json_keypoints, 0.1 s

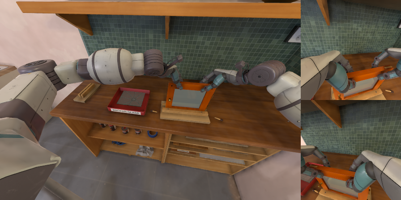R 692 -60 230, -13 57 -81, 97 25 1, 18, tips 22 38 153, 30 76 154, 5 76 154. L 661 66 235, 13 -56 -82, -97 -25 1, 18, tips 22 -37 153, 31 -75 155, 6 -76 155. Base. Head 22 43. Camera 116 31 604, 67 27 -69, 37 -93 0
{"right": {"points": [708.1, -128.1, 327.6, 673.8, -64.6, 230.0, 710.1, -55.3, 230.4], "thumb": [22.1, 38.2, 153.2], "index": [29.5, 76.0, 154.2], "middle": [5.1, 76.2, 153.9]}, "left": {"points": [645.3, 133.2, 333.8, 642.8, 61.6, 235.7, 679.3, 71.0, 235.1], "thumb": [22.0, -37.2, 153.0], "index": [30.7, -75.0, 155.5], "middle": [5.6, -75.6, 154.7]}, "base": [0.0, 0.0, 0.000], "head": [0.381, 0.756]}

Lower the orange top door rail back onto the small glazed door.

{"right": {"points": [706.9, -127.5, 334.5, 672.4, -64.1, 236.7, 709.9, -54.7, 237.2], "thumb": [21.7, 37.9, 152.6], "index": [29.5, 78.0, 154.2], "middle": [5.7, 78.1, 153.8]}, "left": {"points": [643.8, 134.8, 341.2, 641.1, 63.3, 243.0, 678.1, 72.8, 242.5], "thumb": [22.6, -36.8, 152.0], "index": [30.8, -76.5, 154.5], "middle": [5.6, -77.1, 153.6]}, "base": [0.1, 0.2, 0.000]}
